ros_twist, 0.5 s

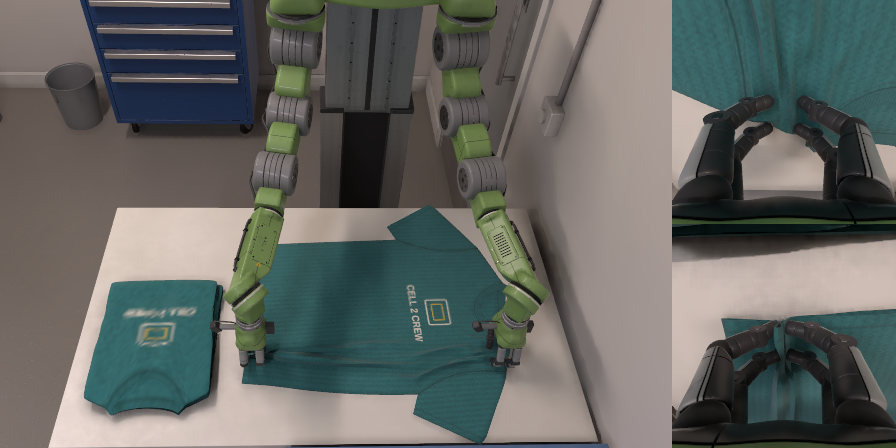R 638 -296 14, 0 0 -100, -100 -1 0, 2, tips 18 -11 142, 18 8 141, -18 9 141, -18 -9 141. L 637 296 16, 0 0 -100, -100 0 0, 25, tips 18 22 146, 18 -19 145, -18 -21 146, -18 20 146. Base. Camera 1385 -154 1336, -66 3 -75, 2 100 3

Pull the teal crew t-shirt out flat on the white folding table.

right_twist: {linear: {x: 0.000, y: 0.000, z: 0.000}, angular: {x: 0.00, y: 0.00, z: 0.00}}
right_gripper: {position: 0.024}
right_thumb: {thumb_x: 0.000, thumb_y: -0.052, thumb_z: 0.025}
right_index: {index_x: 0.000, index_y: 0.070, index_z: 0.035}
right_middle: {middle_x: 0.000, middle_y: 0.070, middle_z: 0.036}
right_ring: {ring_x: 0.000, ring_y: -0.070, ring_z: 0.035}
left_twist: {linear: {x: 0.000, y: 0.000, z: 0.000}, angular: {x: 0.00, y: 0.00, z: 0.00}}
left_gripper: {position: 0.000}
left_thumb: {thumb_x: 0.000, thumb_y: -0.043, thumb_z: -0.014}
left_index: {index_x: 0.000, index_y: 0.060, index_z: -0.023}
left_middle: {middle_x: 0.000, middle_y: 0.056, middle_z: -0.022}
left_ring: {ring_x: 0.000, ring_y: -0.057, ring_z: -0.022}
cmd_vel: {linear: {x: 0.000, y: 0.000}, angular: {z: 0.000}}
